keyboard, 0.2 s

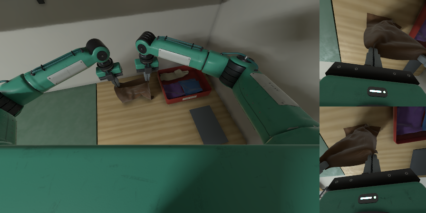R -70 532 488, -7 100 0, 97 7 25, 3. L -232 534 446, 7 100 1, 97 -7 25, 2. Base. Head 0 60. Camera 815, 0 87 50, 100 0 0

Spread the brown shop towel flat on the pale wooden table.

R> d5 f17 s22 L> d5 f17 s21 x1
